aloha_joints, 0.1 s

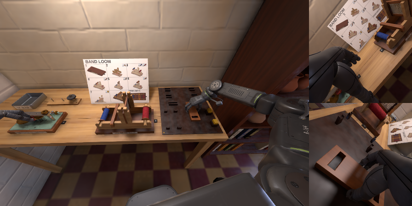R joints 73 67 -92 75 127 -63 -85, 496 -376 14, -1 0 -100, 23 97 0, 55, tips 14 8 105, 19 75 106, 3 76 106, -8 34 56, -17 33 50. L joints 132 99 -110 122 96 -75 0, 402 380 237, 0 0 -100, -91 42 0, 81, tips 13 10 103, 18 -89 104, 3 -90 105, -11 -90 102, -24 -88 86. Torso joints 696. Base. Head -14 46. Camera 131 -20 540, 67 -17 -72, -25 -97 0
[2.303, 1.735, -1.924, 2.122, 1.678, -1.301, -0.005, 1.00, 0.013, 0.010, 0.103, 0.018, -0.089, 0.104, 0.003, -0.090, 0.105, -0.011, -0.090, 0.102, -0.024, -0.088, 0.086, 1.280, 1.176, -1.611, 1.309, 2.224, -1.093, -1.478, 0.68, 0.014, 0.008, 0.105, 0.019, 0.075, 0.106, 0.003, 0.076, 0.106, -0.008, 0.034, 0.056, -0.017, 0.033, 0.050, 0.696, 0.000, 0.000, 0.000, -0.249, 0.800]

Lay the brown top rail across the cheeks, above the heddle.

[2.303, 1.735, -1.924, 2.123, 1.678, -1.301, -0.005, 1.00, 0.013, 0.010, 0.103, 0.018, -0.089, 0.104, 0.003, -0.090, 0.105, -0.011, -0.090, 0.102, -0.024, -0.088, 0.086, 1.281, 1.177, -1.611, 1.310, 2.224, -1.093, -1.478, 0.46, 0.015, 0.019, 0.105, 0.019, 0.069, 0.106, 0.003, 0.072, 0.106, -0.008, 0.034, 0.056, -0.017, 0.033, 0.050, 0.696, 0.000, 0.000, 0.000, -0.248, 0.800]
